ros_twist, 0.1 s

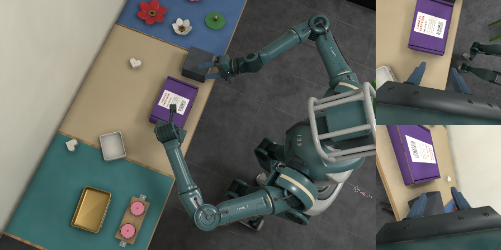R 574 -36 144, 71 46 -53, 53 14 84, 60. L 517 258 171, 11 -38 -92, -97 -25 -1, 60. Base. Camera 271 695 1618, 14 -32 -94, -80 -59 8

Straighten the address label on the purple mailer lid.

finished: true
